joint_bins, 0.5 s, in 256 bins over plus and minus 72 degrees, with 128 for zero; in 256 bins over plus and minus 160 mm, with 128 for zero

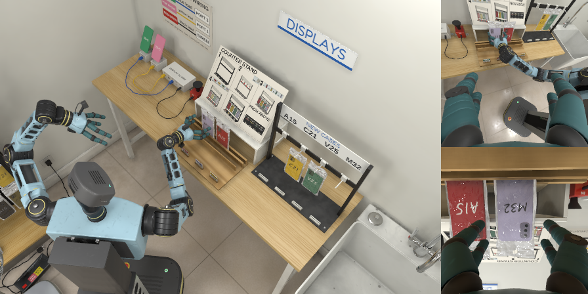R joints 30 6 -19 94 -47 -76 -37, 653 -291 149, 73 -63 -25, 65 76 0, 92, tips 19 -54 131, 19 54 131, -19 54 131, -19 -54 131. L joints 95 41 -39 109 -69 90 -65, 384 55 426, 22 -71 -67, -85 -48 23, 112, tips 19 66 131, 19 -66 131, -19 -66 131, -19 66 131. Torso joints 662. Base. Camera -443 -476 1587, 56 4 -83, 9 -100 1

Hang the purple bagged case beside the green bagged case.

129 128 128 127 128 129 128 211 128 128 128 128 128 128 128 128 128 128 128 128 128 128 128 128 128 128 128 255 128 128 128 128 128 128 128 128 128 128 128 128 128 128 128 128
